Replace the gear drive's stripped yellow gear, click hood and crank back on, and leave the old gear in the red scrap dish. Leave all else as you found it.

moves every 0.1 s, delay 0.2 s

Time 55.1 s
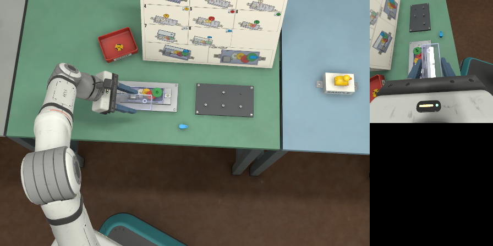C575 R471801346570571495494499400048e443701277

R507520511
R503516504
R501509501
hold
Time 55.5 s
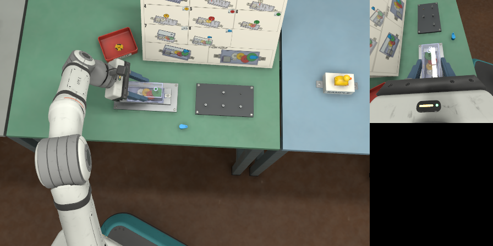C575 R478806355571570495494499400048e445708284

hold
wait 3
R500500499
R500502499
R500503500
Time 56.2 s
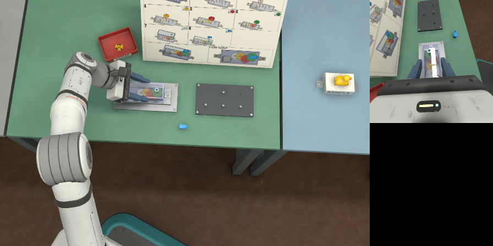C575 R478809355571571496495500400048e445709285

R500504500
R500504500
R500504500
R500504500
